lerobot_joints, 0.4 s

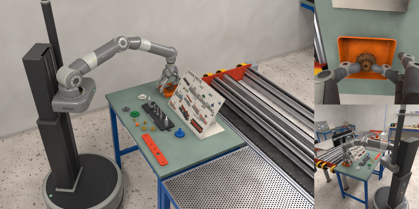R joints -52 73 -32 51 13 76 152, 631 467 47, 0 0 -100, -84 -54 0, 26, tips 0 -27 158, 30 94 176, 0 22 160, -30 94 176. Torso joints 798. Base. Camera 704 -1501 1352, -7 80 -60, 100 9 0
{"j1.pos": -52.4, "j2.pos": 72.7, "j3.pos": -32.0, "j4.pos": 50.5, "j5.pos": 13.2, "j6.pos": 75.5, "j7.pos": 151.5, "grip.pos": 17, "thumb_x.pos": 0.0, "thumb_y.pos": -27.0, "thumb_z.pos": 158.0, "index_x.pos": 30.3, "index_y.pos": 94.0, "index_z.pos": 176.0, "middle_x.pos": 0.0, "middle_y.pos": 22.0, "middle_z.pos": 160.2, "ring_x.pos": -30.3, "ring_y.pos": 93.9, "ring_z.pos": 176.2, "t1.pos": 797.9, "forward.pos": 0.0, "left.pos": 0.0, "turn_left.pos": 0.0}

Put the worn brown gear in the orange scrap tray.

{"j1.pos": -52.1, "j2.pos": 74.4, "j3.pos": -31.5, "j4.pos": 50.0, "j5.pos": 14.1, "j6.pos": 73.9, "j7.pos": 152.1, "grip.pos": 7, "thumb_x.pos": 0.0, "thumb_y.pos": -21.0, "thumb_z.pos": 155.0, "index_x.pos": 30.3, "index_y.pos": 94.1, "index_z.pos": 175.9, "middle_x.pos": 0.0, "middle_y.pos": 11.4, "middle_z.pos": 155.3, "ring_x.pos": -30.3, "ring_y.pos": 94.0, "ring_z.pos": 176.1, "t1.pos": 797.9, "forward.pos": 0.0, "left.pos": 0.0, "turn_left.pos": 0.0}
